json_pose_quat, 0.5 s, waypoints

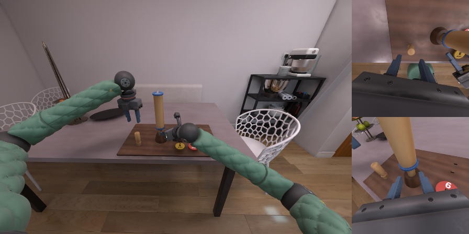R 671 246 102, 51 73 -45, 82 -57 0, 44. L 622 409 181, 4 -1 -100, 6 -100 1, 46. Camera 149 30 491, 85 25 -46, 28 -96 0
{"right": {"position": [0.671, 0.246, 0.102], "rotation": [0.243, -0.756, -0.395, -0.462], "gripper": 0.044}, "left": {"position": [0.622, 0.409, 0.181], "rotation": [0.005, 0.999, 0.028, 0.018], "gripper": 0.046}}

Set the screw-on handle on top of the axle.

{"right": {"rotation": [0.243, -0.755, -0.395, -0.463]}, "left": {"position": [0.621, 0.403, 0.134], "rotation": [0.001, 0.999, 0.041, -0.001]}}
